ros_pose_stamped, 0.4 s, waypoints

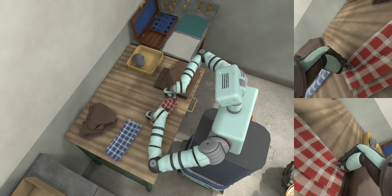R 474 -110 821, -6 1 -100, 99 -12 -6, 0, tips 9 29 105, 18 39 105, 2 43 106. L 504 98 822, -6 1 -100, -99 13 6, 0, tips 14 -30 105, 18 -42 106, 3 -42 106. Base. Camera 199 619 2148, 26 -43 -86, -89 -45 -5
right_pose: {position: {x: 0.4742, y: -0.1101, z: 0.8207}, orientation: {x: -0.749, y: -0.662, z: 0.021, w: 0.024}}
right_gripper: {position: 0.0000}
right_thumb: {thumb_x: 0.0089, thumb_y: 0.0295, thumb_z: 0.1052}
right_index: {index_x: 0.0180, index_y: 0.0393, index_z: 0.1046}
right_middle: {middle_x: 0.0023, middle_y: 0.0430, middle_z: 0.1059}
left_pose: {position: {x: 0.5039, y: 0.0983, z: 0.8225}, orientation: {x: 0.660, y: -0.750, z: -0.023, w: 0.021}}
left_gripper: {position: 0.0000}
left_thumb: {thumb_x: 0.0137, thumb_y: -0.0302, thumb_z: 0.1048}
left_index: {index_x: 0.0179, index_y: -0.0425, index_z: 0.1056}
left_middle: {middle_x: 0.0031, middle_y: -0.0421, middle_z: 0.1059}
base: {forward: 0.0000, left: 0.0000, turn_left: 0.000}

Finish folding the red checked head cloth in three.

right_pose: {position: {x: 0.4737, y: -0.1097, z: 0.8463}, orientation: {x: -0.749, y: -0.662, z: 0.019, w: 0.023}}
right_thumb: {thumb_x: 0.0175, thumb_y: 0.0668, thumb_z: 0.0852}
right_index: {index_x: 0.0143, index_y: 0.0181, index_z: 0.0925}
right_middle: {middle_x: 0.0044, middle_y: 0.0305, middle_z: 0.0986}
left_pose: {position: {x: 0.5031, y: 0.0981, z: 0.8484}, orientation: {x: 0.660, y: -0.751, z: -0.022, w: 0.019}}
left_thumb: {thumb_x: 0.0177, thumb_y: -0.0656, thumb_z: 0.0859}
left_index: {index_x: 0.0150, index_y: -0.0186, index_z: 0.0927}
left_middle: {middle_x: 0.0043, middle_y: -0.0310, middle_z: 0.0986}
base: {forward: 0.0000, left: -0.0006, turn_left: 0.000}
